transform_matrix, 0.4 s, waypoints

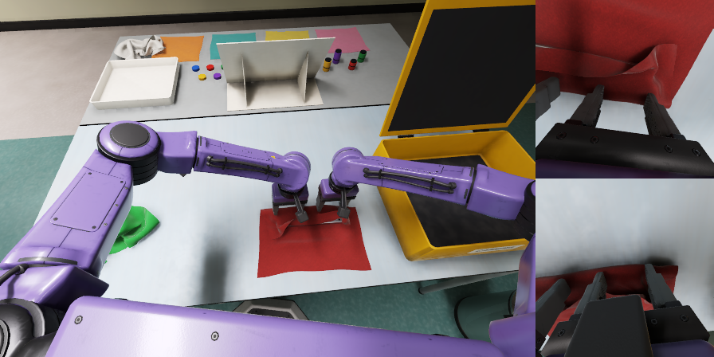R 469 -157 32, -1 0 -100, 19 -98 0, 62. L 443 -22 32, 0 0 -100, -19 98 0, 63. Base. Head 6 57. Camera 120 7 705, 54 5 -84, 10 -100 0
right matrix: 0.982 0.189 -0.006 0.469 0.189 -0.982 -0.004 -0.157 -0.007 0.003 -1.000 0.032; gripper: 0.062
left matrix: -0.982 -0.189 -0.004 0.443 -0.189 0.982 -0.001 -0.022 0.004 0.000 -1.000 0.032; gripper: 0.063
base: 0.000 0.000 0.000
head: 0.098 1.001

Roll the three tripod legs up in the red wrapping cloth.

right matrix: 0.982 0.189 -0.006 0.377 0.189 -0.982 -0.005 -0.183 -0.007 0.003 -1.000 0.027
left matrix: -0.982 -0.189 -0.004 0.350 -0.189 0.982 -0.001 -0.032 0.004 0.000 -1.000 0.027
head: 0.095 0.998
